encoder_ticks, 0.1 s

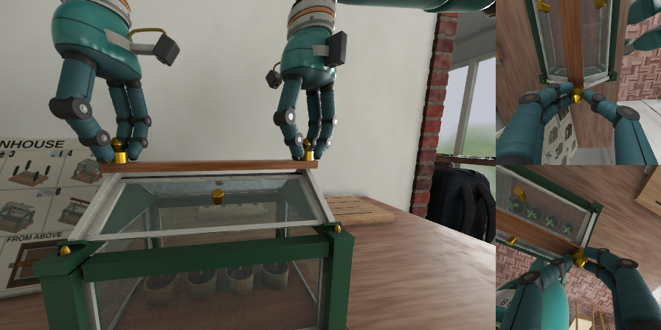R joints 115 93 -87 129 115 -88 150, 322 -272 238, 0 0 -100, -3 -100 0, 14, tips 0 -16 145, 12 16 146, -12 14 146. L joints 107 26 -66 77 -81 101 -140, 446 -53 239, 0 0 -100, -81 59 0, 13, tips 0 15 145, 12 -15 146, -12 -16 146. Torso joints 482. Base. Head -38 8. Camera 181 -57 248, 78 -61 -14, -61 -79 0
3352,3106,1061,3517,3357,1047,3755,14,0,-16,145,12,16,146,-12,14,146,3270,2339,1302,2927,1122,3192,452,13,0,15,145,12,-15,146,-12,-16,146,482,0,0,2048,1616,2139

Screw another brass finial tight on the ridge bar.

3352,3106,1061,3517,3357,1048,3755,0,0,-8,142,12,9,144,-12,10,145,3268,2338,1305,2926,1120,3195,396,0,0,6,141,12,-8,143,-12,-7,143,482,0,0,2048,1617,2139
